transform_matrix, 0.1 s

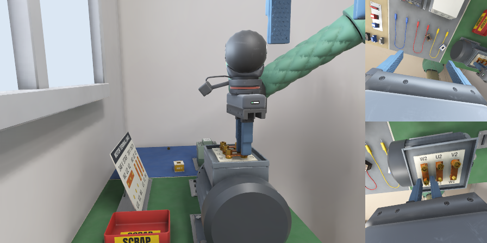R 668 -6 230, 1 0 -100, 4 -100 0, 20. L 734 350 432, 0 0 -100, 0 -100 0, 110. Base. Camera 861 558 389, -10 -98 -16, -99 11 -3
right matrix: 0.999 0.038 0.008 0.668 0.038 -0.999 -0.002 -0.006 0.008 0.003 -1.000 0.230; gripper: 0.020
left matrix: 1.000 0.000 -0.002 0.734 0.000 -1.000 -0.001 0.350 -0.002 0.001 -1.000 0.432; gripper: 0.110
base: 0.000 0.000 0.000

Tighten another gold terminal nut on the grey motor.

right matrix: 0.865 0.502 0.003 0.668 0.502 -0.865 0.002 -0.006 0.003 0.000 -1.000 0.230
left matrix: 1.000 0.000 -0.001 0.734 0.000 -1.000 0.000 0.350 -0.001 0.000 -1.000 0.432
